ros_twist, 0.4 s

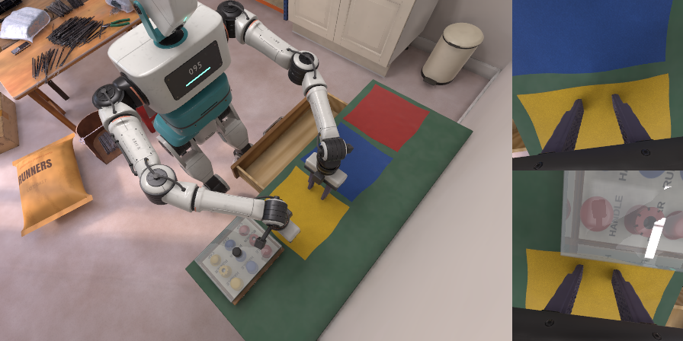R 603 -124 796, 0 11 -99, -100 1 0, 50. L 603 68 795, 0 -10 -99, 100 -1 0, 50. Base. Camera 758 -288 1702, -38 26 -89, 72 69 -10

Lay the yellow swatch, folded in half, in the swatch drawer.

right_twist: {linear: {x: 0.000, y: 0.002, z: -0.014}, angular: {x: 0.00, y: 0.00, z: 0.00}}
right_gripper: {position: 0.050}
left_twist: {linear: {x: 0.000, y: -0.003, z: -0.009}, angular: {x: 0.00, y: 0.00, z: 0.00}}
left_gripper: {position: 0.050}
cmd_vel: {linear: {x: 0.000, y: 0.000}, angular: {z: 0.000}}
